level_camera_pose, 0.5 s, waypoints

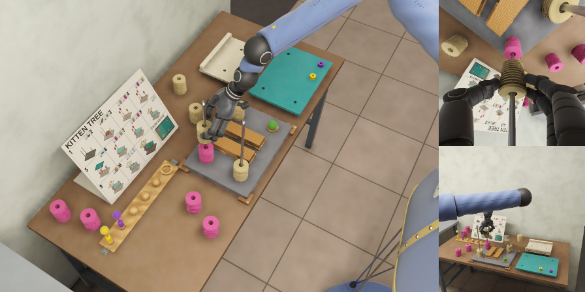R -58 1275 950, -49 87 -9, 15 -2 -99, 45, tips 0 -34 176, 15 33 177, -15 34 178. Base. Camera 1501, -1 83 56, 100 1 0
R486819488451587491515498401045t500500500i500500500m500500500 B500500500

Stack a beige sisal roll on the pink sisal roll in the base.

R486834487450586491515499401033t500499500i500501500m500501500
